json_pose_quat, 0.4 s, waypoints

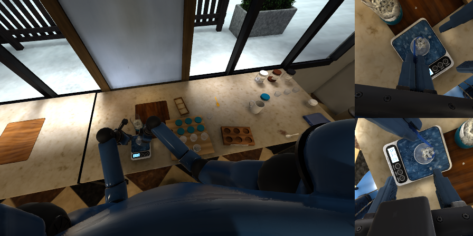R 460 139 159, 7 41 -91, 98 -17 0, 66. L 479 218 175, 34 -21 -92, -70 -70 -10, 6. Base. Head -10 57. Camera 98 -13 922, 53 -10 -84, -18 -98 0
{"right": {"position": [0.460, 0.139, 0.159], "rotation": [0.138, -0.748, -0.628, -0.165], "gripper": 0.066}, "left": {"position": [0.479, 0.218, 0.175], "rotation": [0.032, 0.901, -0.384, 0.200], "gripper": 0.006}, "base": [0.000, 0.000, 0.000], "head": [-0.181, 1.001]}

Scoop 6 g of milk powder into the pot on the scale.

{"left": {"position": [0.466, 0.232, 0.157], "rotation": [0.093, 0.869, -0.361, 0.326], "gripper": 0.000}, "head": [-0.181, 1.000]}
